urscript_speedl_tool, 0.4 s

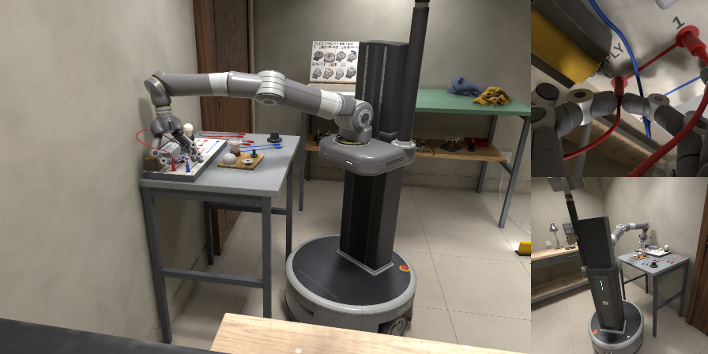R -344 535 1393, 12 97 -20, 83 1 56, 4, tips 0 -15 159, 30 95 176, 0 12 161, -30 95 176. Base. Camera 1396, 0 39 92, 100 1 0

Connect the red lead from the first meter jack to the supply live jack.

speedl(in_tool([-0.004, -0.001, -0.013, 0.00, 0.00, 0.00]), a=5)
rq_move(254)
set_thumb([0.000, -0.003, 0.002])
set_index([0.000, 0.006, -0.003])
set_middle([0.000, 0.005, 0.006])
set_ring([0.000, 0.007, -0.002])
set_base([0.000, 0.000, 0.000])
